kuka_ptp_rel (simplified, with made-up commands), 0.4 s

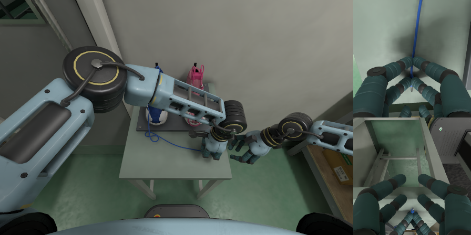R joints 94 82 -125 125 -85 48 33, 351 -229 821, 0 44 -90, -100 0 0, 17, tips 19 -16 131, 19 17 131, -19 17 131, -19 -17 131. L joints 97 -15 -115 83 -80 70 89, 354 -119 839, 1 9 -100, 100 -9 0, 0, tips 19 8 131, 19 -5 131, -19 -8 130, -19 5 130. Torso joints 681. Base. Head 0 55. Camera 140 -3 1370, 56 0 -83, 0 -100 0

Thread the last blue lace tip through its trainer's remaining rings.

R: PTP_REL {A1 -0.01, A2 0.01, A3 0.00, A4 -0.03, A5 0.04, A6 0.00, A7 -0.06}
R: GRIP(16.9)
L: PTP_REL {A1 -0.34, A2 -0.90, A3 0.10, A4 -1.31, A5 0.31, A6 0.29, A7 0.60}
L: SET_index({index_x 0.0, index_y -1.1, index_z 0.4})
L: SET_middle({middle_x 0.0, middle_y -1.2, middle_z -0.1})
L: SET_ring({ring_x 0.0, ring_y 1.5, ring_z 0.3})
